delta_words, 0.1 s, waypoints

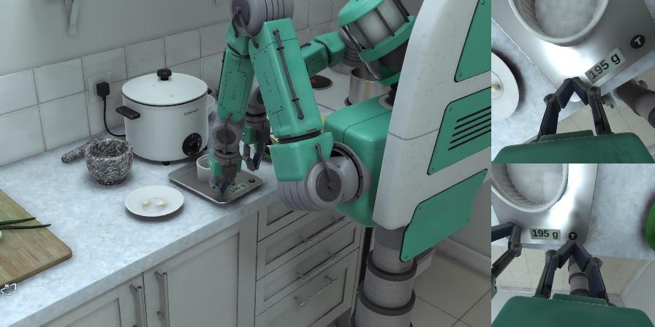R 35 795 1441, 0 100 0, 78 0 62, 0. L -48 830 1366, -9 97 24, 94 0 34, 0. Base. Camera 860, 1 48 88, 100 -2 0

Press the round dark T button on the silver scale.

R right 10 up 10 away 5 tipaway 0 L down 4 tipaway 0 open 1 B500500500
